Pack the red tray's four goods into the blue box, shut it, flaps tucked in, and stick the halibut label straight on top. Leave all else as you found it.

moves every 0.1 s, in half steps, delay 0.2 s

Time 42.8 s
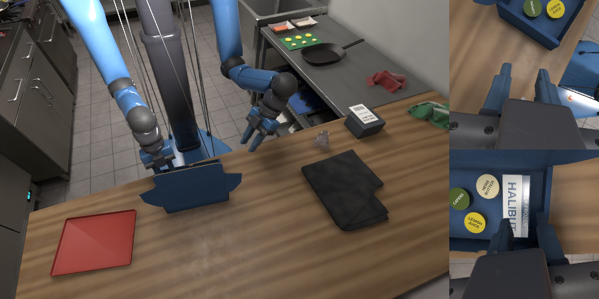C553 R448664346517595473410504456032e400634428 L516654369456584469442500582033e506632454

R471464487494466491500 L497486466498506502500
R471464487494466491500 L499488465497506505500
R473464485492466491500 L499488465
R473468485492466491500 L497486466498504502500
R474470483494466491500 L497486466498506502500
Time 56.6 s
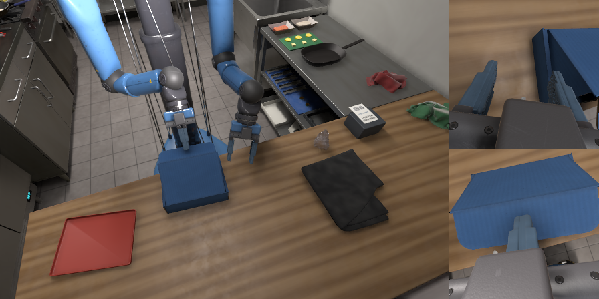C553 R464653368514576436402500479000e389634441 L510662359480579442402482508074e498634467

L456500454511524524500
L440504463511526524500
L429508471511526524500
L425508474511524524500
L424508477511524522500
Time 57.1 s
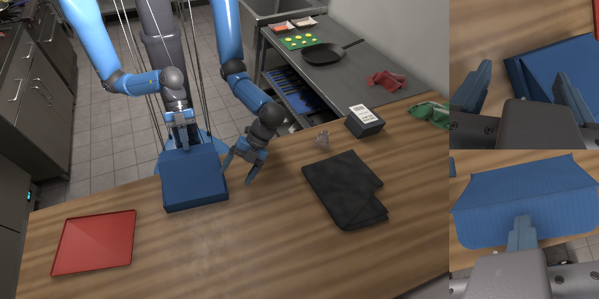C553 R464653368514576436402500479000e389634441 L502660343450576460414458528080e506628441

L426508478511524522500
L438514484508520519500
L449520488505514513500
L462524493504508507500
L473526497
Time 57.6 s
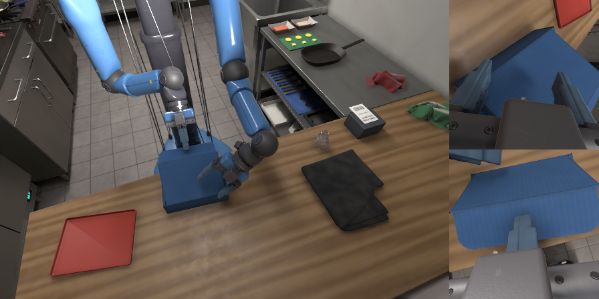C553 R464653368514576436402500479000e389634441 L482663337428566481433438540080e506620426

L478530500
L480528502
L489518504
L495510505502500502500
hold
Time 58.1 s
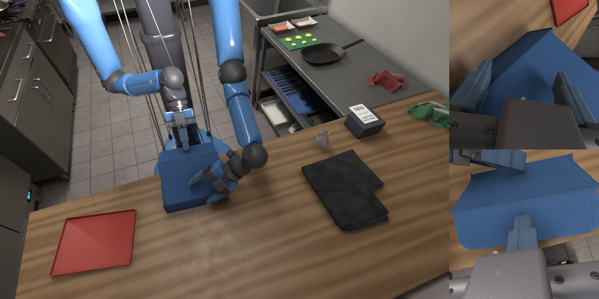C553 R464653368514576436402500479000e389634441 L474670335425564484436436542080e504618422

hold
R495522507498500500500 L497510505
R493542514496500499500 L495516503
R495544505
R498536492 L496506503502498500500
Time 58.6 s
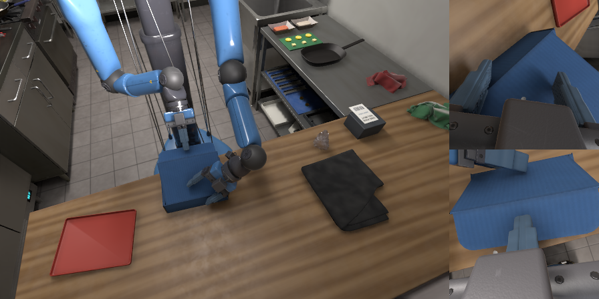C553 R464655368514576436402500479000e388634441 L473671335425564484436435542080e504618422

R502530487 L499506504
R504526487 L499506504
R503522485 L499506504
R505522483 L497508507
R505530487 L497514507
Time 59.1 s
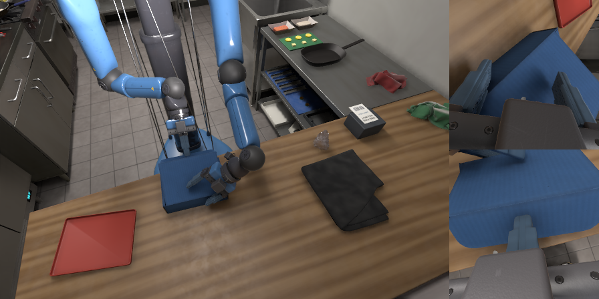C553 R463664369514575435402500479000e385634443 L473673335425564483435436542081e504618422

R504536491 L497518507
R501534494 L497520507504500501500
R500526498 L497518507500500500500
R500520500 L497514507489500496500
R500514500 L499512506480502494500
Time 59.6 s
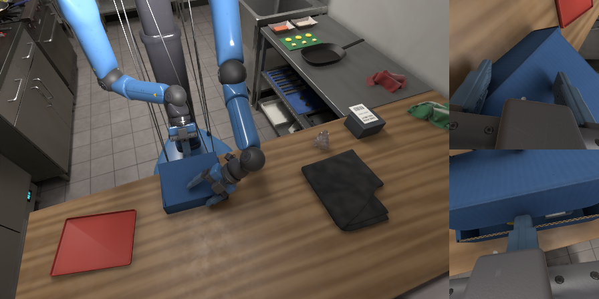C553 R464671367514575435402500479000e385634443 L473674335425564483436436542080e504617422

R500508500 L499512504478502492500
R502504500 L501510504480500494500
R502500500 L501510504489500496500
hold
hold
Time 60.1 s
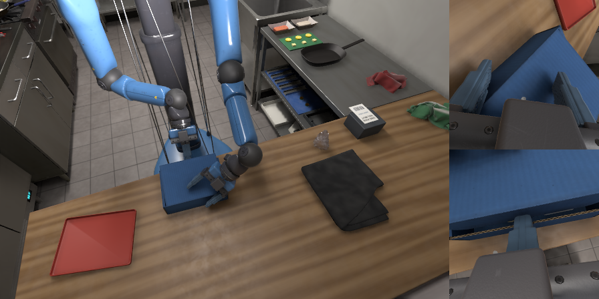C553 R463675368514575435402500479000e384634443 L473675335427562472434445551080e503622428

hold
R499486506 L500508502497500496500
R495472515502500502500 L500508502493500495500
R492462510513500504500 L500508502491500494500
R490456500525500505500 L500510502491500494500
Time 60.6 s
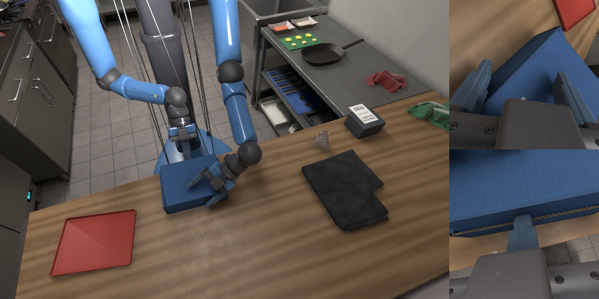C553 R463673370514575435402500479000e383634444 L473676335427561471434446553080e503622429

R489460486530502506500
R490470471530500508500
R493488456528500507500 L500508502
R498508449524500505500
R499526464515500505500
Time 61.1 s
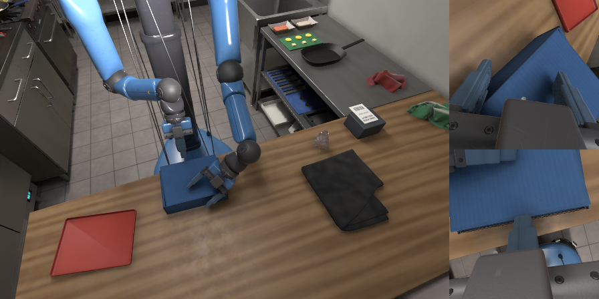C553 R460663367510589455402500478000e391634440 L473676335428561468433450555080e503624432

R497536484
R497540496 L500506500502500498500
R496538501 L500500500504500499500
R498530500 L502496498504500499500
R498522500 L501494494504500499500
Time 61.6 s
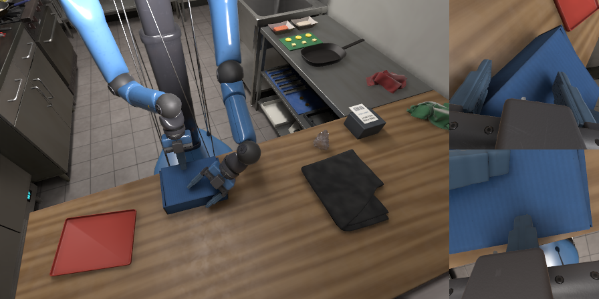C553 R459671361508593463402500478000e398634435 L473676335428562469433450555080e503624431

R500514500
hold
hold
hold
hold
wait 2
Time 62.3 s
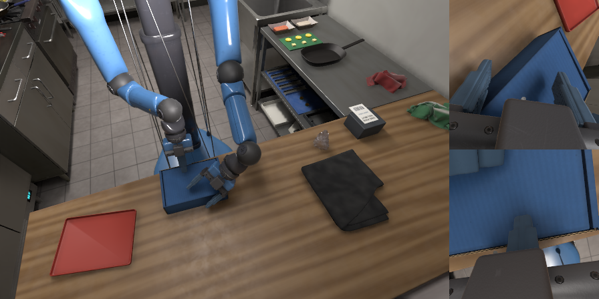C553 R459675361508593463402499479000e397634436 L473676335428563470433449554080e503623430

hold
R500480500 L515484501
R500458498502498500500 L529462502
R500444490500488498500 L545438501
R500438482498478498500 L558424505500498502500
R502448477498472498500 L569430519501490506500
R501462475498468498500 L577448538502482510500
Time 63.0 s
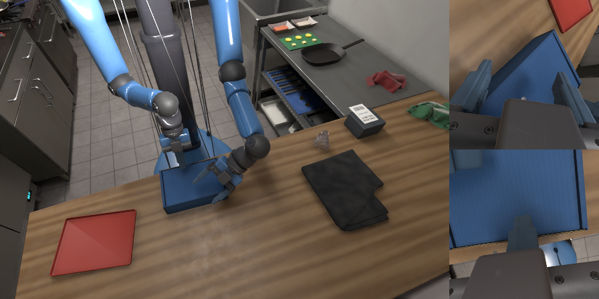C553 R459666359511592463404500472000e398634435 L480665335428563470433449553080e505623431

R501472475497466496500 L584464552500476512500
R501474475497466496500 L586476560501472514500
R499474474497466496500 L586482564501468516500
R499476474498466498500 L586482564501468516500
R501476475498464498500 L586484564501468516500
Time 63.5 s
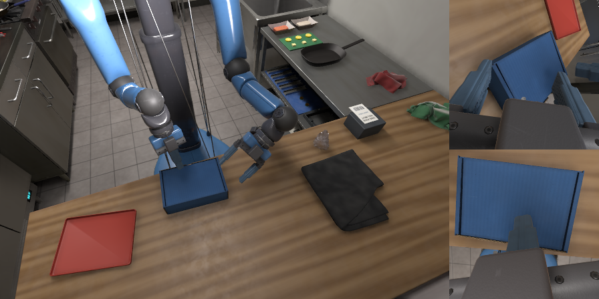C553 R459656352524591467417502444000e400634431 L503654347430556455429441538080e509628443

R501476475499464496500 L588486564501468516500
R499476476499466496500 L588486564503468516500
R499476476498466498500 L589488566503468516500
R499476476498466498500 L589490566501468516500
R499476476497466496500 L591490565501468516500
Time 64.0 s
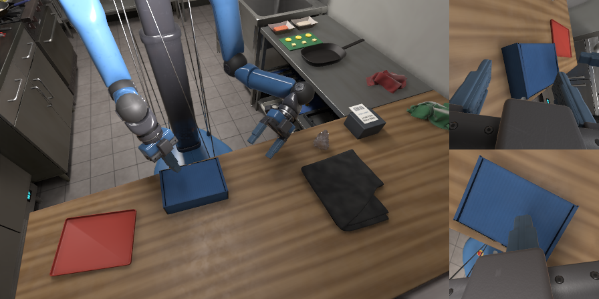C553 R459650345537590476440503420000e403633423 L527649365439547436430430515080e509632459

R499476476497466496500 L592490563501468516500
R499476476497466496500 L593492565501468516500
R499476476497466496500 L591496567503468516500
R497474476498466498500 L591496565503468516500
R498474478498466498500 L593498565501468516500
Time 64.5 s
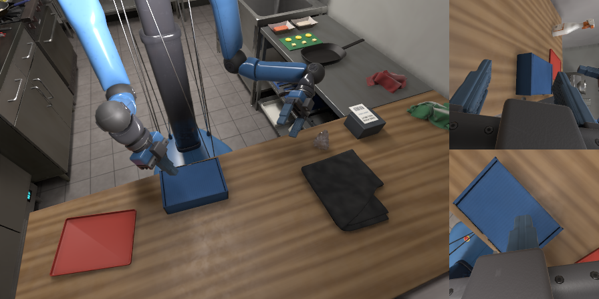C553 R459643338546588487470502405000e405630412 L552647383454540420440420494080e509633466

R498478480499468496500 L595498567501468516500
R498482482500474498500 L595500567503466516500
R499486486498482498500 L593502569503466516500
L593502569503468516500
R500496500500498500500 L595502569501468516460
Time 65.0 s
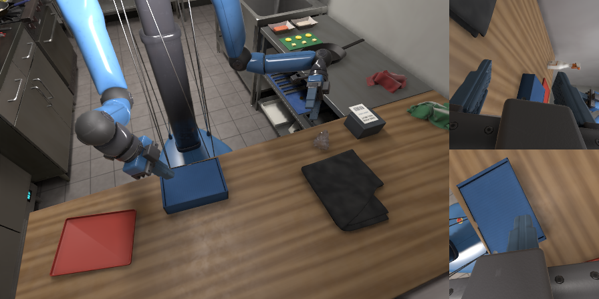C553 R458637333550587499498500400000e407625400 L578646401475537410457413476080e514632470

L593504569501466514460
R500500500 L591506569503468514460
L591508567503468516500
L591508567503468516465
L589510568503468514500
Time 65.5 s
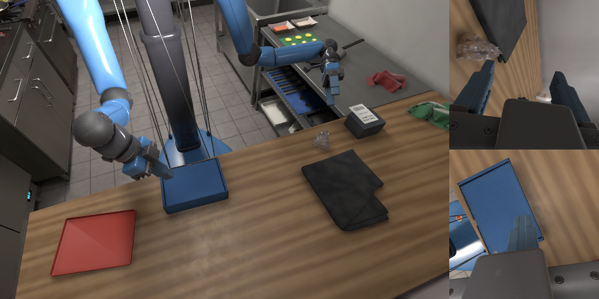C553 R458636332550587500500500400000e407624399 L604647420497536407480408465066e524630474

L589510568503468514500
L589510568503468514500
L585510567503470514500
L568510554502476512500
L546506538502482508500
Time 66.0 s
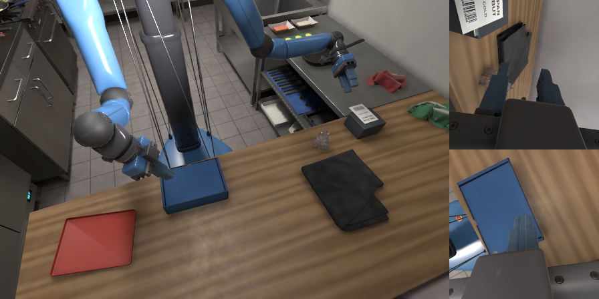C553 R458637332550587500500500400000e407624399 L628650438519539410504408461038e536625479

L522502518
L507500505
L500500500
hold
hold
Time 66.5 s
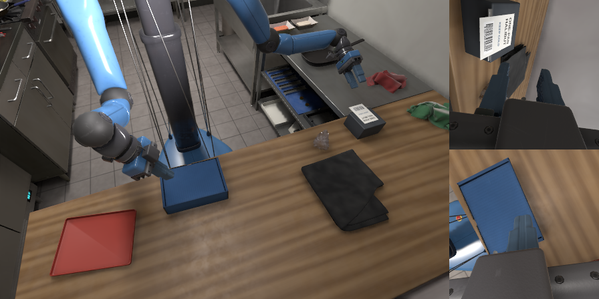C553 R458637332550587500500500400000e407624399 L637651445527541413512409461038e543621483

hold
R500504500 L500504500
R500516500e500518500 L500516500e500518500
R498534500e500536500 L500534500e500536500
R500546500e498544502 L500546500e498544500
R500548500e498542502 L500548500e500542500
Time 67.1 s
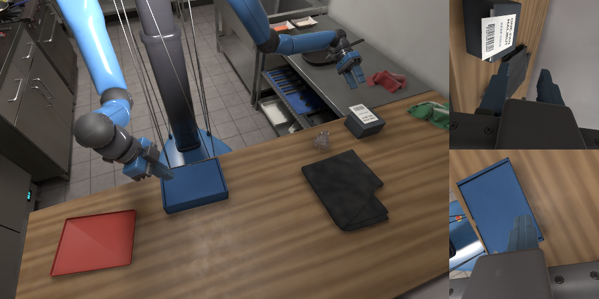C553 R458638332550587500500500400000e407626399 L637653445527541413512409461038e543622482

R500546500e498542502 L500544500e500542500
R500534500e502540498 L500534500e498542500
R500516500e501528496 L500516500e498530500
hold
hold
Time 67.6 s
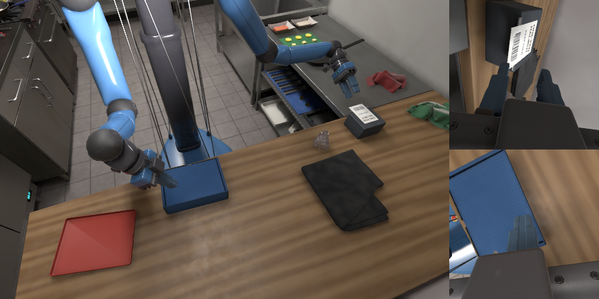C553 R458651332550587500500500400000e407638399 L637665445527541413512409461038e543634482

hold
hold
L505512497494498499490
L510522490489498496500
L513530485485498495500
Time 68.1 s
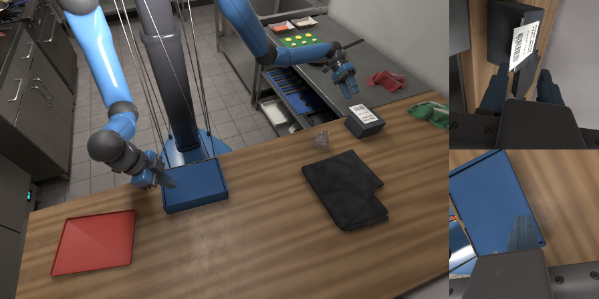C553 R458651332550587500500500400000e407639399 L637665445527541413512409461038e543635482

L516532480482498493500
L516524476485498495500
L513512475489498496500
L509504476493498497500
L508502478496498499500
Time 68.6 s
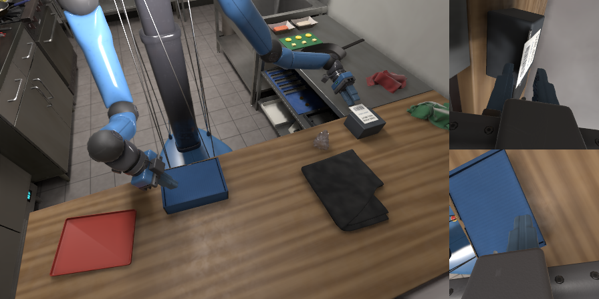C553 R458651332550587500500500400000e407639399 L641672441530527409509404474028e548632482

L504500487
hold
L500500500
L500500500500500500472
hold
